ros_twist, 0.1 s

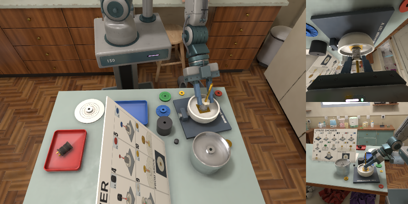R 520 243 90, 77 3 -64, -3 100 1, 31. Base. Camera 892 -24 627, -59 13 -80, 20 98 1

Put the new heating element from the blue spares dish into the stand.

twist: {linear: {x: -0.001, y: 0.002, z: 0.009}, angular: {x: -0.02, y: -0.04, z: -0.06}}
gripper: {position: 0.049}
cmd_vel: {linear: {x: 0.000, y: 0.000}, angular: {z: 0.00}}
